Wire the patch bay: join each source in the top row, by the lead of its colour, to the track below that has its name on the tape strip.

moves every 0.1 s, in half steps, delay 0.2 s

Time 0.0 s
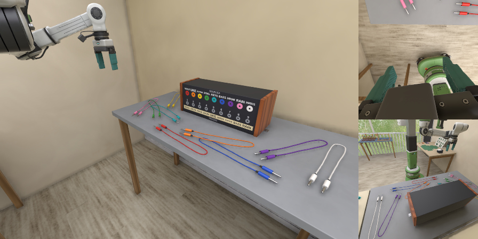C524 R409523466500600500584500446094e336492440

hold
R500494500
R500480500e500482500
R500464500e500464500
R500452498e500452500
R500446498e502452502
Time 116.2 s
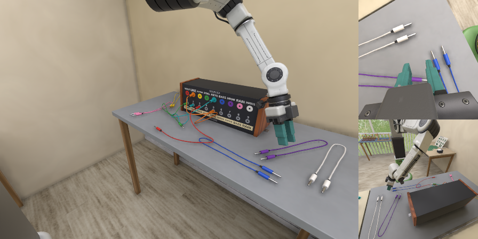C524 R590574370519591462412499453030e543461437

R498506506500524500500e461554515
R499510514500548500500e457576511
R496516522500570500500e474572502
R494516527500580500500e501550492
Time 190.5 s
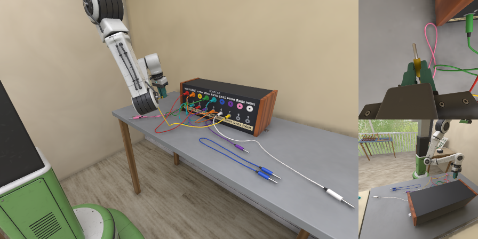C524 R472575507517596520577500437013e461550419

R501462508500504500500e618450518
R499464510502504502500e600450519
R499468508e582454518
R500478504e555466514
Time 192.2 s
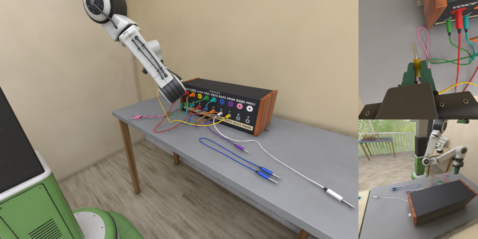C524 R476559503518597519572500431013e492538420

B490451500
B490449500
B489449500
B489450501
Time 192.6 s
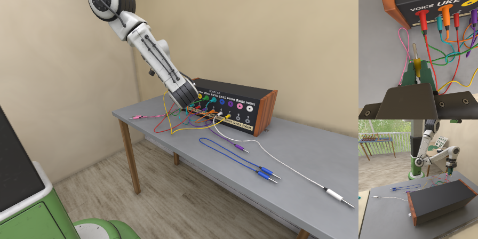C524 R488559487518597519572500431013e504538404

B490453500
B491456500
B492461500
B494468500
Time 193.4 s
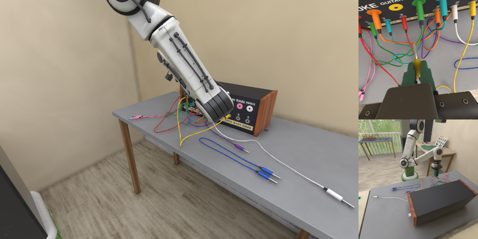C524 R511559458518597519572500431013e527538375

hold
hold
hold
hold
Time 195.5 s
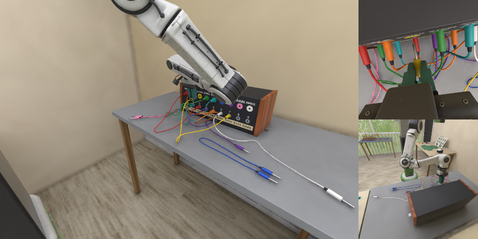C524 R517569476517597518572500431013e540528388

R509500509
R511500513
R511498513
R511498511
R511498511
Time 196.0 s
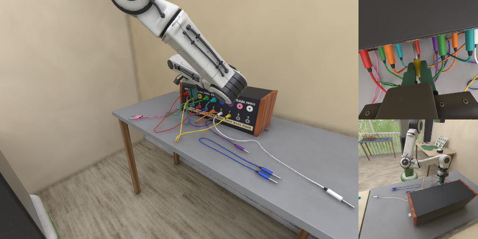C524 R519569478517597518572500431013e540528389

R513500513
R517500517
R519498519
R524498522
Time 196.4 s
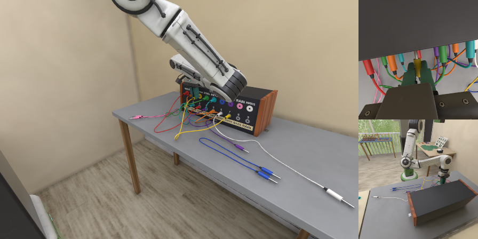C524 R521569480517597518572500431013e541527391

R524498524e509486515
R528498528
R522498521
hold
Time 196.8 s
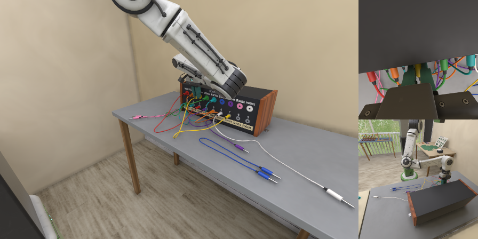C524 R523569483516597517572500431013e542525394

R506496506
R500496500
R500496498
hold
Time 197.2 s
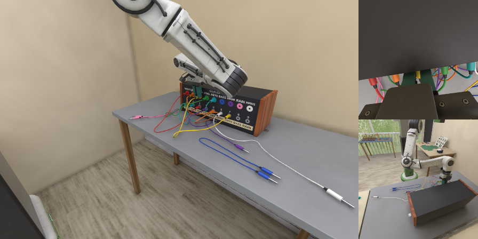C524 R525569484516597516572500431013e542525395

hold
R500496500502500498517
hold
hold
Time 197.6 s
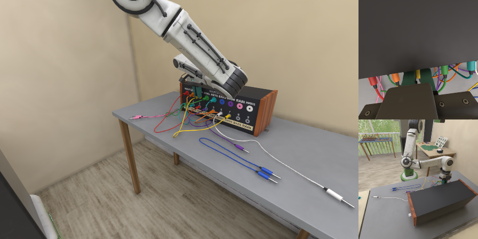C524 R525569484517597518572500431013e542525394

R500498500500500500500
hold
hold
R498494496
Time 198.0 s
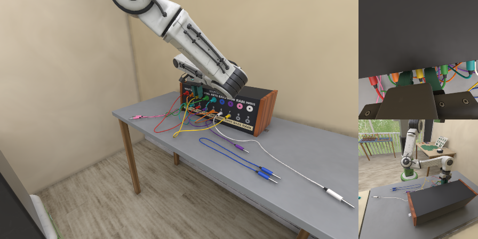C524 R525569484517597518572500431029e542525394

R499484490500502500500
R504474478500510500500
R509464461500520500500e508496477
R518460441500532500500e525478464
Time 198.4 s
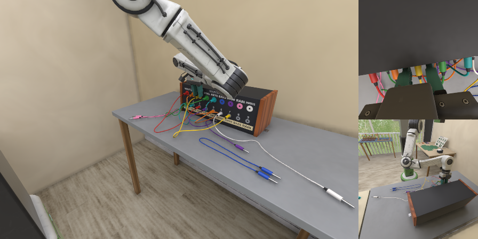C524 R525567483518597518571500430030e542525393

R530466422500544500500e542456449
R538480409500552500500e550444436
R543494405500556500500e545442429
R547508402498558500500e539442425
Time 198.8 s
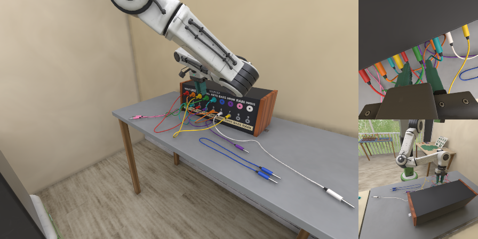C524 R530559469522597513551501414030e547521385

R549516402498558500500e530444422
R549522402498558500500e508470417
R547526404500558500500e484502413
R545532406500558500500e468520414
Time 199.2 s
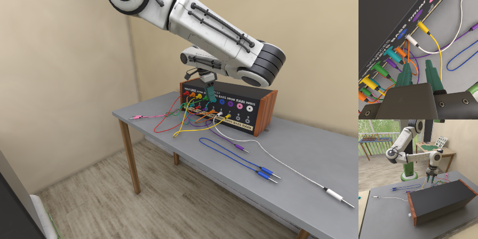C524 R538561452525597505517500401030e555509370

R548536408498558500500e462522419
R548538408498558500500e458522425
R546540410500556500500e455522429
R544544413500556500500e453522435
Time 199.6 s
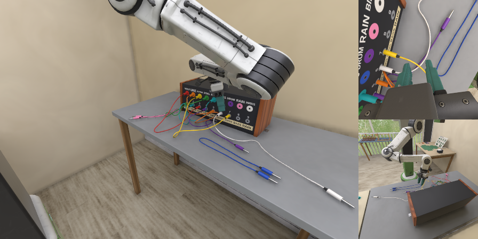C524 R549568429524597492469500405030e549511351

R542546415500556498500e452520445
R537550423498552498500e455520457
R531548436498542500500e462518469
R525542452500530500500e472514478
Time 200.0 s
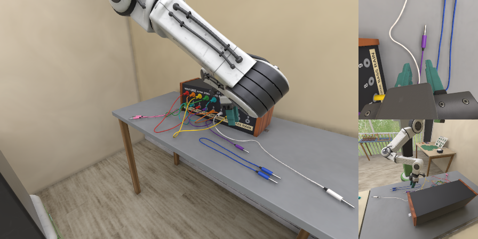C524 R558578411519597483434500425030e539516337

R516530469500518500500
R507516483500510500500
R502506494
hold
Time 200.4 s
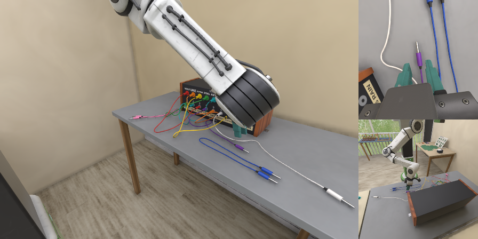C524 R563586402515597479420500440030e533519332

hold
R500510502
R500524502
R500542502500502498500
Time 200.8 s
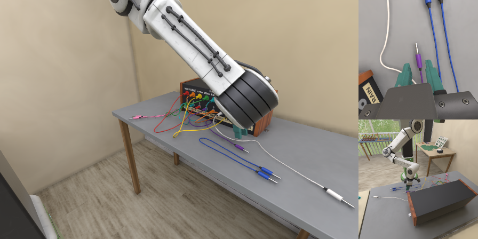C524 R563586402515597479420500440030e532519332

R500554500
R500552500
R500540500e497508508
R500526500e500502504
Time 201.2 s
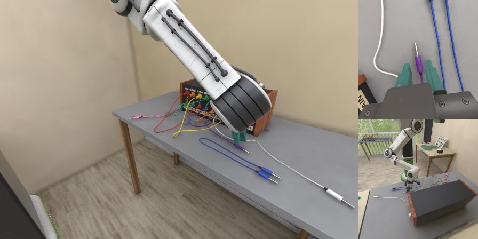C524 R563596402516596479419500441030e531522334

R498516500
hold
hold
R500500500
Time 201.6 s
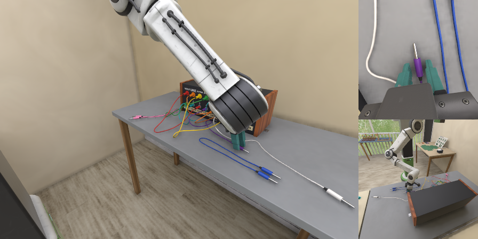C524 R563601402516596479419500441030e530524335

hold
hold
R500498500500500500470
hold
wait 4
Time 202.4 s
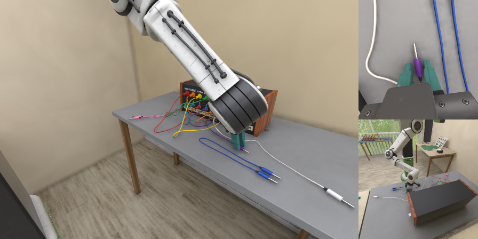C524 R563601402516596479419500441024e530524335

hold
hold
R500494500
R500482500500496500500
R500462502500486500500
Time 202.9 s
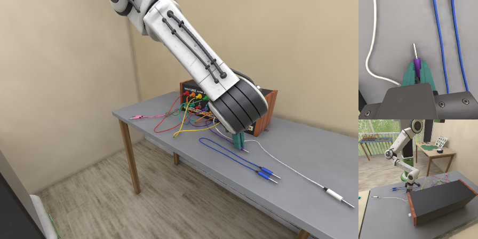C524 R563601402516596479419500441012e530524335

R498438504500474500500
R497418508498458500500e532446476
R493402513498442498500e544426473
R487396519498432498500e546418477
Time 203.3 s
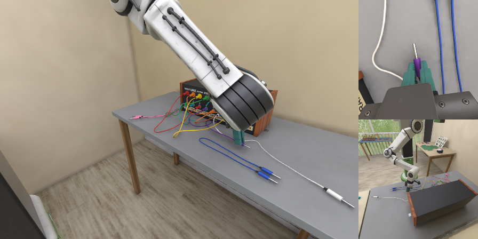C524 R563594402518596481425501433012e532520333

R478398528498426500500e545418483
R471406540498424500500e544424495
R462416553500424500500e545430511
R457434565500424498500e546442529
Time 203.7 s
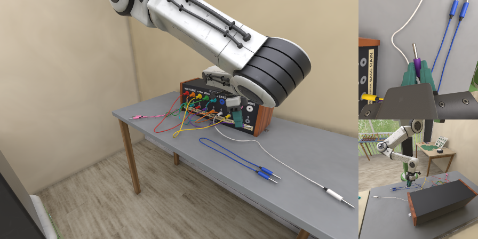C524 R560573406526596490464500407012e541504328

R457454577500424498500e547454547
R466484587500426498500e546468559
R482514590502426500500e539478561
R500536582502432500500e528490554
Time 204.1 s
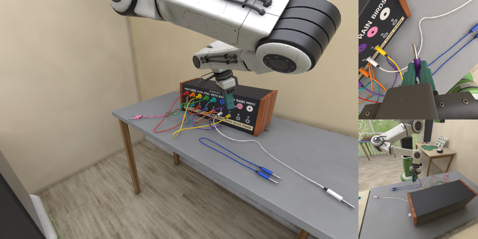C524 R552558420529596505519499402012e551491333

R513546569502442500500e521492545
R518546549502458500500
R516534529502476500500
R511520513502488500500
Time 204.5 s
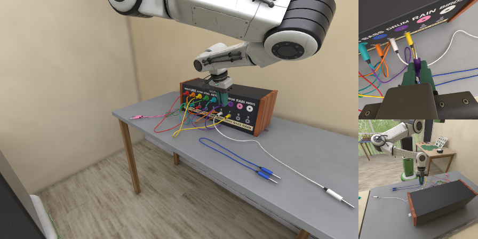C524 R551564437523595518563500422012e558488346

R504508506
hold
hold
hold
